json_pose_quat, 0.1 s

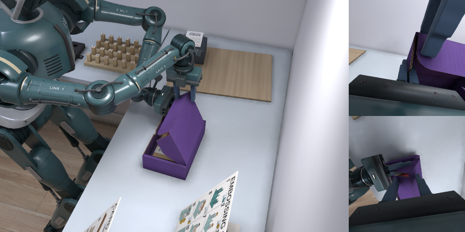R 548 54 195, 8 0 -100, 100 -3 8, 45. L 563 73 129, 100 -2 -5, -2 -100 0, 2. Base. Camera 812 -980 1170, -20 68 -71, 95 30 2
{"right": {"position": [0.548, 0.054, 0.195], "rotation": [0.028, 0.715, 0.698, 0.030], "gripper": 0.045}, "left": {"position": [0.563, 0.073, 0.129], "rotation": [0.009, 0.723, -0.009, 0.690], "gripper": 0.002}, "base": [0.000, 0.000, 0.000]}

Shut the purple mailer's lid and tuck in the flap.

{"right": {"position": [0.560, 0.053, 0.182], "rotation": [0.033, 0.715, 0.697, 0.036], "gripper": 0.025}, "left": {"position": [0.561, 0.073, 0.129], "rotation": [0.010, 0.722, -0.009, 0.691], "gripper": 0.018}}
